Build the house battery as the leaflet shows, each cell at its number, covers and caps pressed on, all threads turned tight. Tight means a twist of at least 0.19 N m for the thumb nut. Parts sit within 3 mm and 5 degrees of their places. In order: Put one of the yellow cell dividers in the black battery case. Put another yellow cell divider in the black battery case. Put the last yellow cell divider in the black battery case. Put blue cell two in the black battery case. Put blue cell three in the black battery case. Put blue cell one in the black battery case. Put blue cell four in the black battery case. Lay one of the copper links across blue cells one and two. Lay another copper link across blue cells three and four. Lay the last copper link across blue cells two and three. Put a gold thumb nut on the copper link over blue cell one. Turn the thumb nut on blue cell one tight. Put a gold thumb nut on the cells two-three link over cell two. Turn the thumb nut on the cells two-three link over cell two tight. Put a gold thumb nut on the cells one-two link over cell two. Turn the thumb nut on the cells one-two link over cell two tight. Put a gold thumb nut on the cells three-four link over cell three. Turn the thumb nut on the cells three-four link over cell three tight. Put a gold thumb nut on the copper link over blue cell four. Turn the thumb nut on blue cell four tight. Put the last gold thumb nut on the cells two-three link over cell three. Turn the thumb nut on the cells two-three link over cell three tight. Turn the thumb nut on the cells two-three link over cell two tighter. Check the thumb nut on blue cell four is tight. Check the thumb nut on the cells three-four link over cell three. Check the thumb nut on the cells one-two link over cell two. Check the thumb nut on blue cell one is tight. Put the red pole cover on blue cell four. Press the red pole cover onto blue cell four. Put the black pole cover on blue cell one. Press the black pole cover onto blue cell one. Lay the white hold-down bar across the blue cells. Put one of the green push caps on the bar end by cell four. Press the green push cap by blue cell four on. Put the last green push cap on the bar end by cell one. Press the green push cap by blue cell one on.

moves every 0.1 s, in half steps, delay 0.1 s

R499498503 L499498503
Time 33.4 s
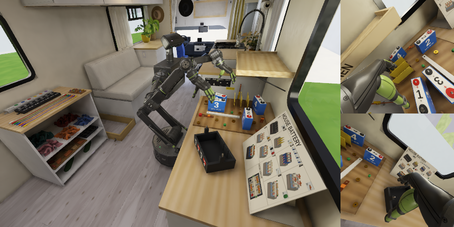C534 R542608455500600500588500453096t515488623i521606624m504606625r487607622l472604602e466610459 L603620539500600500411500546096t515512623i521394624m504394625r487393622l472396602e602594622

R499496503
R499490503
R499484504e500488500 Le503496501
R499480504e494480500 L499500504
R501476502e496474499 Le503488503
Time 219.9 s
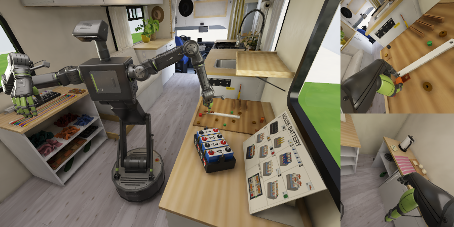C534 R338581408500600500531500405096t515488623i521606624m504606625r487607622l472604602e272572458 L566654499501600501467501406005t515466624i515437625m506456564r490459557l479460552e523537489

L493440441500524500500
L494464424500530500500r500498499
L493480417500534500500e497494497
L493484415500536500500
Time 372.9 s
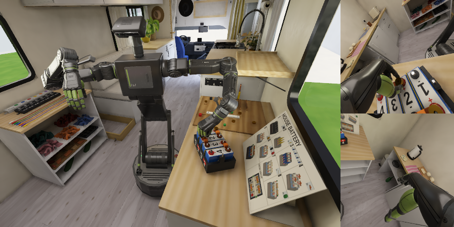C534 R388581418500600500531500405096t515488623i521606624m504606625r487607622l472604602e322572468 L540643412500600499599500517009t513470624i515437625m506455569r490458561l479459556e581570480

Lt498484496i504515495
Lt498483496i504516495
Lt499483497i503516496
Lt500482497
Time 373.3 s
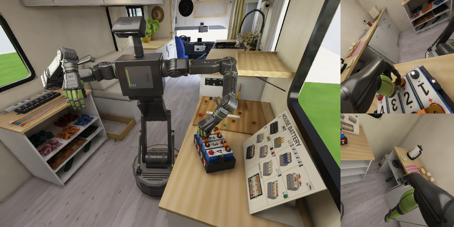C534 R388581417500600500531500405096t515488623i521606624m504606625r487607622l472604602e322572468 L540643412500600499599500517007t508469624i522438626m506455569r490458561l479459556e581570480

Lt502482497i500516495
Lt497496499i503503499
Lt496498500i503501500
Lt496501500i504498500
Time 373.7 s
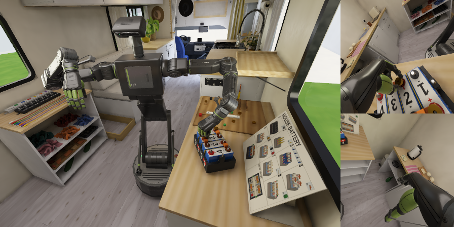C534 R388581418500600500531500405096t515488623i521606624m504606625r487607622l472604602e322572468 L540643412500600499599500517002t502466624i527442626m506455569r490458561l479459556e581570481

Lt498502500i502497500
Lt503505499i497494499
Lt508507500i490493500
Lt513506500i487494500
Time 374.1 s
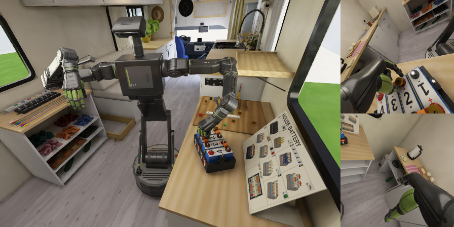C534 R388581418500600500531500405096t515488623i521606624m504606625r487607622l472604602e322572468 L540643411500600499599500517008t502469624i528437625m506455569r490458561l479459556e581570480

Lt511502500i490498500
Lt507495499i495505499
Lt503488497i499513497
Lt502484496i501516496
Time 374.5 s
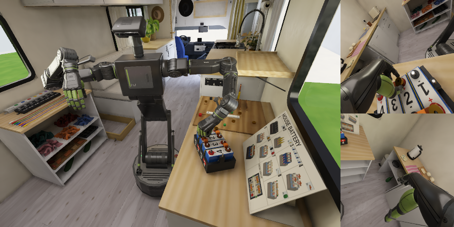C534 R388581417500600500531500405096t515488623i521606624m504606625r487607622l472604602e322572468 L540643411500600499599500517012t514472624i516435625m506455569r490458561l479459556e581570480

Lt498485496i502515496
Li503515496
Lt498485496i504515496
Lt498484496
Lt498483496i503516495
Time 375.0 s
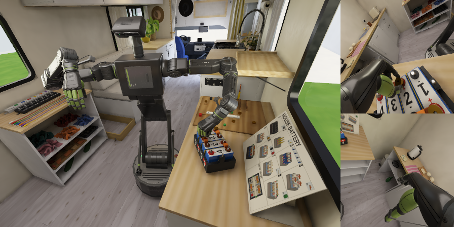C534 R388581418500600500531500405096t515488623i521606624m504606625r487607622l472604602e322572468 L540643412500600499599500517009t512470624i518437626m506455569r490458561l479459556e581570480

Lt499483497i503516495
Lt500482497
Li501516495
Lt503483497i498515495
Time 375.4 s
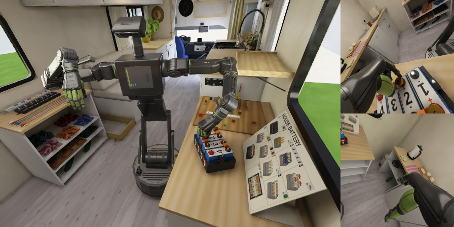C534 R388581417500600500531500405096t515488623i521606624m504606625r487607622l472604602e322572468 L540643412500600499599500517004t505467624i525440625m506455569r490458561l479459556e581570480

Lt497498500i503502500
Lt495501500i504499500
Lt496502500i504498500
Lt500504500i499496500
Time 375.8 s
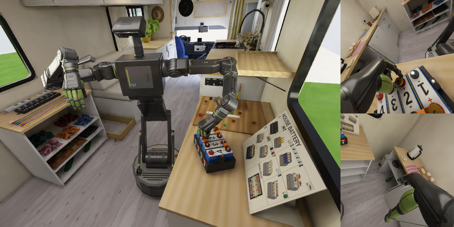C534 R388581418500600500531500405096t515488623i521606624m504606625r487607622l472604602e322572468 L540643412500600499599500517003t501466625i529441625m506455569r490458561l479459556e581570480

Lt506507499i493493500
Lt512507499i488493500
Lt512505500i488495500
Lt508499499i493502499
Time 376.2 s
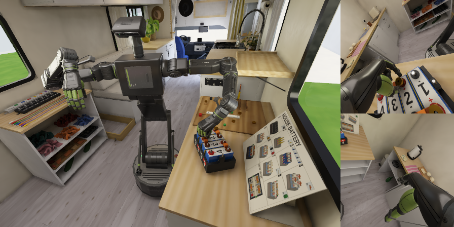C534 R388581417500600500531500405096t515488623i521606624m504606625r487607622l472604602e322572468 L540643411500600499599500517012t506472624i523435625m506455569r490458561l479459556e581570480

Lt504490498i498510498
Lt503485497i501515497
Lt499486497i502515496
Li502515496
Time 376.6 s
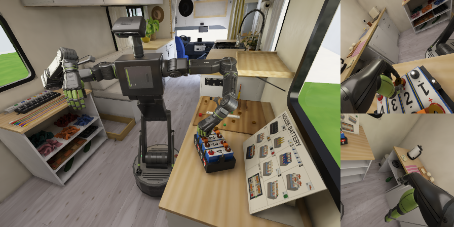C534 R388581418500600500531500405096t515488623i521606624m504606625r487607622l472604602e322572468 L540643411500600499599500517009t514470624i516436625m506455569r490458561l479459556e581570480

Lt498486497i503515496
Lt498485497
Li504515495
Lt499484496i503515495
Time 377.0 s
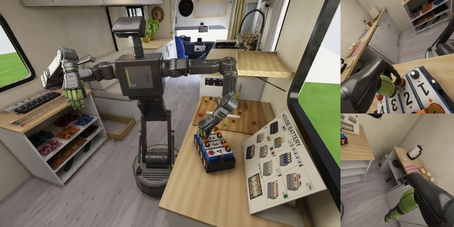C534 R388581418500600500531500405096t515488623i521606624m504606625r487607622l472604602e322572468 L540643412500600499599500517008t510470625i518438626m506455569r490458561l479459556e581570481

Lt500483496i502516495
Lt502483497i501516495
Lt503483498
Lt497497500i503503500
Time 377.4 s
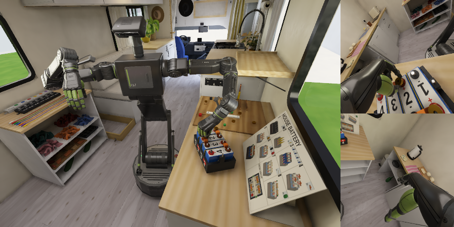C534 R388581418500600500531500405096t515488623i521606624m504606625r487607622l472604602e322572468 L540643412500600499599500517004t504467624i524441625m506455569r490458561l479459556e581570480

Lt496500500i503499500
Lt496502500i504498500
Lt498503500i501497500
Lt504506500i496494500
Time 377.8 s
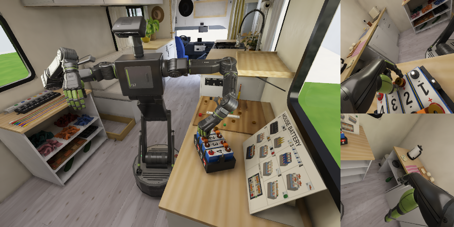C534 R388581418500600500531500405096t515488623i521606624m504606625r487607622l472604602e322572468 L540643412500600499599500517004t500467625i530441625m506455569r490458561l479459556e581570480

Lt510507499i490493500
Lt513506500i487494500
Lt510502499i491499499
Lt505494499i495507499
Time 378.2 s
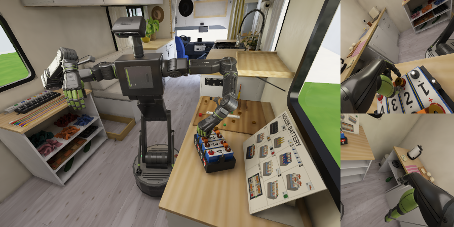C534 R388581417500600500531500405096t515488623i521606624m504606625r487607622l472604602e322572468 L540643411500600499599500517014t511473625i518433626m506455569r490458561l479459556e581570480

Lt503487497i500513497
L499498503t501485497i501515497
Lt498486497i502514496
Li503514496
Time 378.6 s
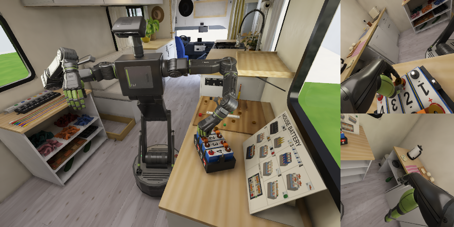C534 R388581418500600500531500405096t515488623i521606624m504606625r487607622l472604602e322572468 L540643411500600499599500517009t514470624i515437625m506455569r490458561l479459556e581570480

Lt498486496
Lt498485496i504515495
Lt498484496i504515495
Lt499483497i504516496
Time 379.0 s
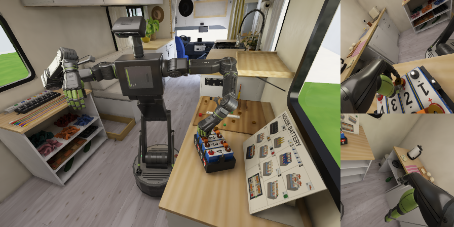C534 R388581418500600500531500405096t515488623i521606624m504606625r487607622l472604602e322572468 L540643412500600499599500517008t510469624i519438625m506455569r490458561l479459556e581570480

Lt500483497
Li500515496
Lt504484497i498515495
Lt497498500i503501500
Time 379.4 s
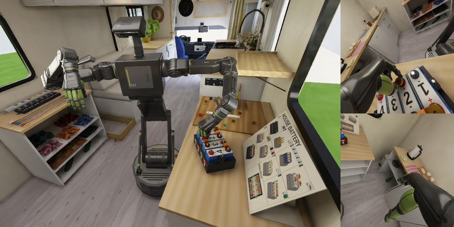C534 R388581418500600500531500405096t515488623i521606624m504606625r487607622l472604602e322572468 L540643412500600499599500517002t503466624i526442626m506455569r490458561l479459556e581570480

Lt495501500i504498500
Lt497502500i503497500
Lt501505500i498494500
Lt508507500i492493500
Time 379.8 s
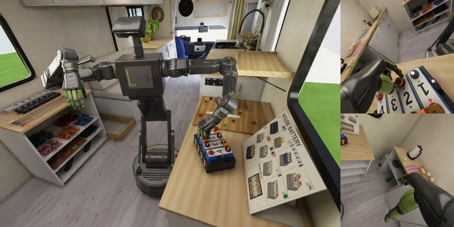C534 R388581418500600500531500405096t515488623i521606624m504606625r487607622l472604602e322572468 L540643412500600499599500517004t500467625i530440626m506455569r490458561l479459556e581570480

Lt512507500i487493500
Lt512503499i489497499
Lt507497499i494504499
Lt504489498i499511498
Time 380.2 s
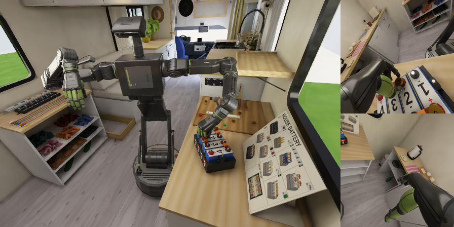C534 R388581417500600500531500405096t515488623i521606624m504606625r487607622l472604602e322572468 L540643411500600499599500517014t511473625i518433625m506455569r490458561l479459556e581570480

Lt502485497i501515497
Lt499486497i502515496
hold
Lt498486496i503514495
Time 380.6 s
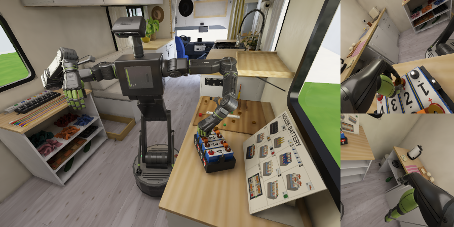C534 R388581418500600500531500405096t515488623i521606624m504606625r487607622l472604602e322572468 L540643412500600499599500517009t513470624i516437625m506455569r490458561l479459556e581570480

Lt498485496i503515495
Lt498484496i504515495
Lt499483497i504515496
Lt500483497i503516496
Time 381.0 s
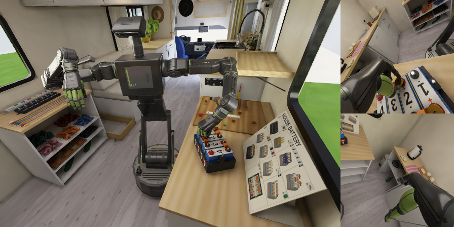C534 R388581417500600500531500405096t515488623i521606624m504606625r487607622l472604602e322572468 L540643412500600499599500517007t508469624i522438625m506455569r490458561l479459556e581570480

Lt501483497
Lt503483497i499515495
Lt497497500i502502500
Lt496500500i504499500
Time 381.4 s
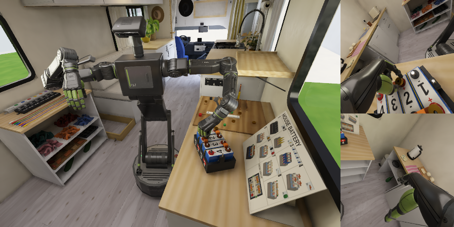C534 R388581417500600500531500405096t515488623i521606624m504606625r487607622l472604602e322572468 L540643411500600499599500517002t503466624i527442626m506455569r490458561l479459556e581570480

Lt496501500i503498500
Lt499503499i500496499
Lt505506499i494493499
Lt511507500i489493500
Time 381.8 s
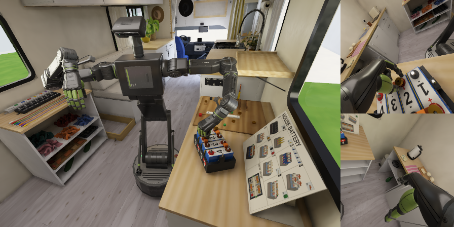C534 R388581418500600500531500405096t515488623i521606624m504606625r487607622l472604602e322572468 L540643412500600499599500517007t501469624i528438625m506455569r490458561l479459556e581570480

Lt513506500i488495500
Lt509500500i492501500
Lt505492498i497508498
Lt502485497i500514497
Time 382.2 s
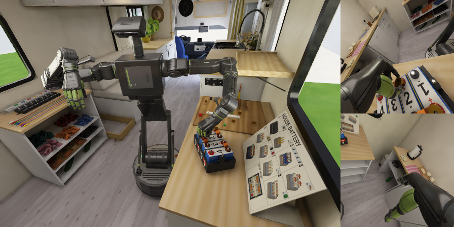C534 R388581417500600500531500405096t515488623i521606624m504606625r487607622l472604602e322572468 L540643411500600499599500517013t514473624i516434625m506455569r490458561l479459556e581570480

Lt499485497i502515497
hold
Lt499486496i503514496
Lt498485496i503515495
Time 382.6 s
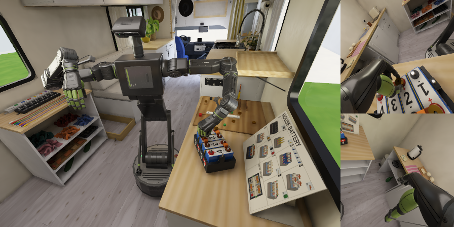C534 R388581418500600500531500405096t515488623i521606624m504606625r487607622l472604602e322572468 L540643412500600499599500517009t513470625i517437626m506455569r490458561l479459556e581570480

Li503515495
Lt498484496i503515495
Lt499483497i502516496
Lt500482497i502516495
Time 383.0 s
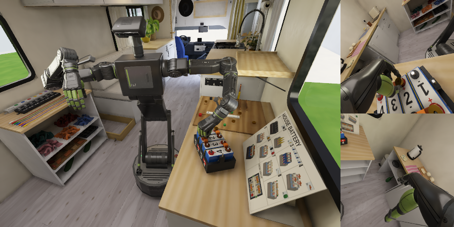C534 R388581417500600500531500405096t515488623i521606624m504606625r487607622l472604602e322572468 L540643412500600499599500517007t507469624i522439626m506455569r490458561l479459556e581570480

Li500516495
Lt497495499i503503499
Lt496498500i503500500
Lt495500500i504498500
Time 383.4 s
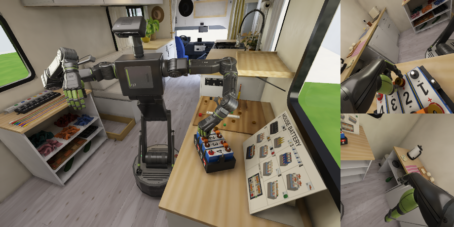C534 R388581418500600500531500405096t515488623i521606624m504606625r487607622l472604602e322572468 L540643412500600499599500517003t501467624i528442625m506455569r490458561l479459556e581570481

Lt498501500i502497500
Lt503505500i497494500
Lt509507499i490493500
Lt513507499i487494500
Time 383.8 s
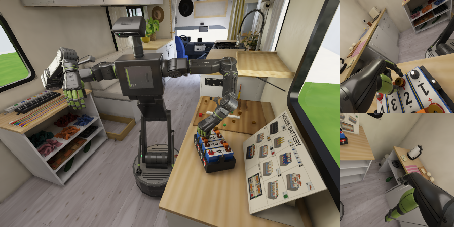C534 R388581417500600500531500405096t515488623i521606624m504606625r487607622l472604602e322572468 L540643411500600499599500517010t504470625i526436626m506455569r490458561l479459556e581570480

Lt511503499i490498499
Lt506495499i495505499
Lt503487498i499512498
Lt502484497i501516497
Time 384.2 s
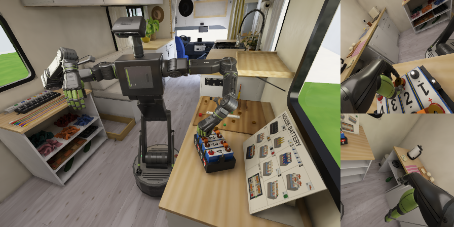C534 R388581418500600500531500405096t515488623i521606624m504606625r487607622l472604602e322572468 L540643412500600499599500517011t514471624i516435625m506455569r490458561l479459556e581570480

Lt499486497i502515496
Li503515496
Lt498485496i504515495
Lt498484496i504515495
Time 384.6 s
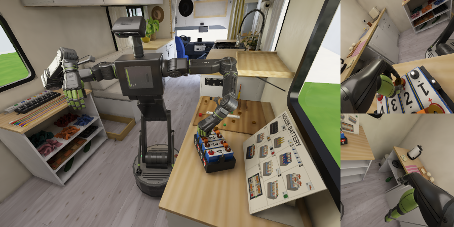C534 R388581417500600500531500405096t515488623i521606624m504606625r487607622l472604602e322572468 L540643412500600499599500517009t513470624i517437626m506455569r490458561l479459556e581570480

Lt498483496i504516495
Lt499483496
Lt500482497i501516495
Li500516495
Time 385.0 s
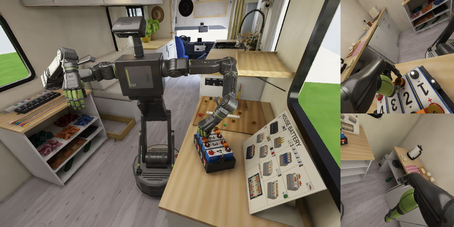C534 R388581418500600500531500405096t515488623i521606624m504606625r487607622l472604602e322572468 L540643412500600499599500517006t506468624i524440625m506455569r490458561l479459556e581570481

Lt503483497
Lt496497500i502502500
Lt495500500i503498500
Lt496502500i503497500
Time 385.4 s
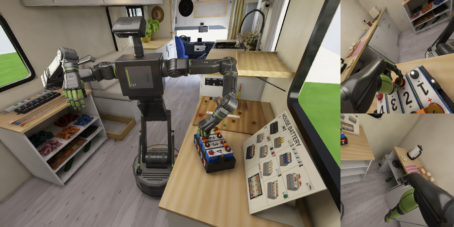C534 R388581418500600500531500405096t515488623i521606624m504606625r487607622l472604602e322572468 L540643412500600499599500517003t501466625i528441626m506455569r490458561l479459556e581570481

Lt500504500i499495500
Lt506506499i493493500
Lt512507499i488493500
Lt512505500i488496500
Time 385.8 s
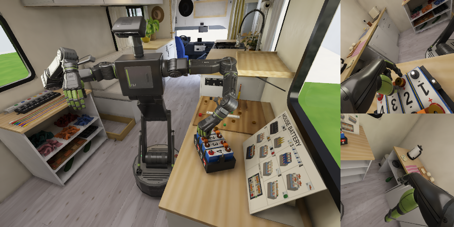C534 R388581417500600500531500405096t515488623i521606624m504606625r487607622l472604602e322572468 L540643411500600499599500517012t506471624i523434625m506455569r490458561l479459556e581570480

Lt508499499i493502499
Lt504490498i498510498
L499498503t503485497i501515497
Lt499486497i502516497
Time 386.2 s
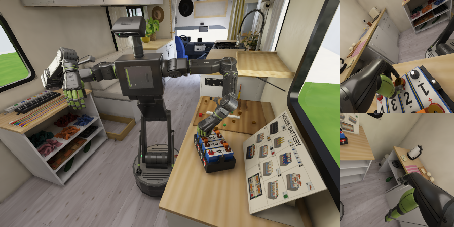C534 R388581418500600500531500405096t515488623i521606624m504606625r487607622l472604602e322572468 L540643411500600499599500517010t514471624i516435625m506455569r490458561l479459556e581570480

Lt498486497i502515496
Li503515495
Lt499485496i504515495
Lt499484496i504515495
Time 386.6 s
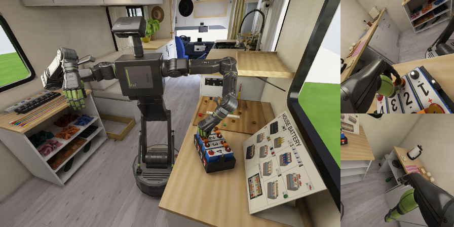C534 R388581418500600500531500405096t515488623i521606624m504606625r487607622l472604602e322572468 L539643412500600499599500517009t511470624i517437625m506455569r490458561l479459556e581570480

Lt500483497
Lt501483497i502516495
Li501516496
Lt503484498
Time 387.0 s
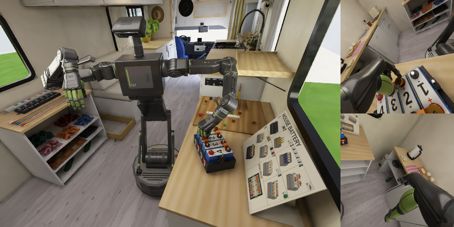C534 R388581418500600500531500405096t515488623i521606624m504606625r487607622l472604602e322572468 L540643412500600499599500517003t504466624i525441625m506455569r490458561l479459556e581570480

Lt498498500i502503500
Lt496500500i503500500
Lt496501500i505498500
Lt498503500i501497500
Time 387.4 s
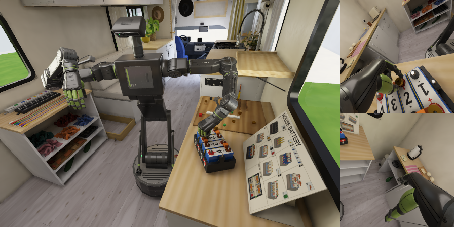C534 R388581418500600500531500405096t515488623i521606624m504606625r487607622l472604602e322572468 L540643412500600499599500517003t501466625i529441626m506455569r490458561l479459556e581570480

Lt504506499i496494499
Lt510507499i489493499
Lt513506500i487494500
Lt510502500i491499500
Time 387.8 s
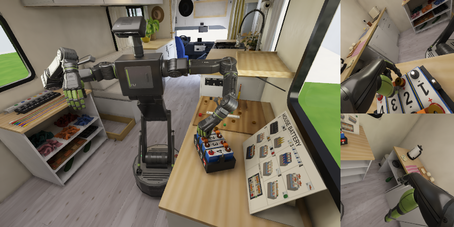C534 R388581417500600500531500405096t515488623i521606624m504606625r487607622l472604602e322572468 L540643411500600499599500517013t509473624i520434625m506455569r490458561l479459556e581570480

Lt505494499i496507499
Lt503487497i500514497
Lt501485497i501515497
Lt498486497i502515496
